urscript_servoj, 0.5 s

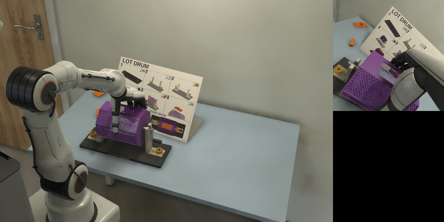R joints -11 -15 136 -2 25 -13, 494 115 162, -1 -1 -100, 97 25 -1, 136, tips 22 -19 174, 30 155 173, 6 153 178, -18 152 173, -39 145 147. Torso joints 414. Base. Camera -487 -734 1116, 68 45 -58, 56 -83 1
servoj([-0.1989, -0.2571, 2.3804, -0.0375, 0.4412, -0.2329])
rq_move(0)
set_thumb([0.022, -0.019, 0.174])
set_index([0.030, 0.155, 0.173])
set_middle([0.006, 0.153, 0.178])
set_ring([-0.018, 0.152, 0.173])
set_little([-0.039, 0.145, 0.147])
set_torso([0.414])
set_base([0.000, 0.000, 0.0000])

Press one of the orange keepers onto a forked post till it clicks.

servoj([-0.1993, -0.3308, 2.2725, -0.1195, 0.6552, -0.2609])
set_thumb([0.023, -0.035, 0.164])
set_index([0.030, 0.174, 0.158])
set_middle([0.006, 0.168, 0.166])
set_ring([-0.018, 0.167, 0.162])
set_little([-0.040, 0.161, 0.135])
